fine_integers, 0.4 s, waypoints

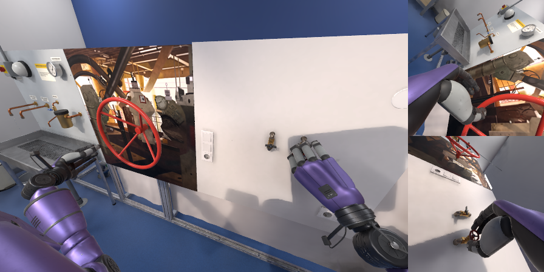R 799 -175 1165, 100 0 0, 0 85 53, 39, tips 27 47 217, 37 112 219, 7 112 219, -22 110 213, -48 114 192. L 623 980 1052, 99 -12 5, -13 -92 36, 66, tips 26 -36 217, 37 -128 219, 7 -128 219, -22 -129 213, -48 -133 191. Camera 131 34 1558, 82 33 -47, 37 -93 -1
79927,-17535,116523,4413,15299,4406,3897,2657,4709,21747,3677,11203,21902,715,11248,21856,-2175,11018,21284,-4782,11379,19150,62321,98011,105248,19420,2380,19858,6623,2617,-3589,21718,3657,-12829,21901,729,-12834,21882,-2169,-12946,21275,-4823,-13290,19144

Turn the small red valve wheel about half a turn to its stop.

79876,-17490,116566,4397,15296,4415,2014,2894,8045,20731,3553,9406,21354,700,10453,21566,-2174,10812,21283,-4781,11180,19150,62309,97999,105251,19418,2378,19859,6655,2667,-3549,21706,3653,-12834,21898,731,-12841,21878,-2172,-12932,21275,-4815,-13271,19144
